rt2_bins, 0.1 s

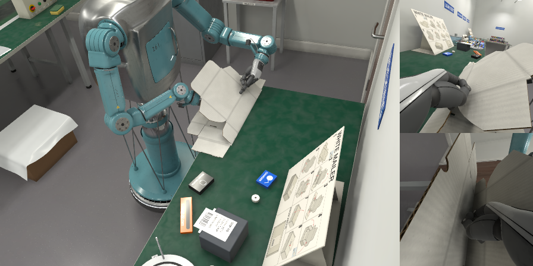R 407 -49 808, 65 -28 -70, 49 86 11, 0, tips 34 79 93, 21 107 124, 5 40 64. L 424 125 862, -64 -42 -65, -55 84 -1, 0, tips 33 -79 93, 23 -102 125, 5 -40 64. Base. Camera 907 -1127 1880, -36 62 -69, 91 41 -10

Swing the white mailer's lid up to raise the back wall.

0 128 128 128 128 128 128 255 128 128 128 128 128 128 128 128 128 128 128 126 128 128 128 255 128 128 128 128 128 128 128 128 128 128 128 128
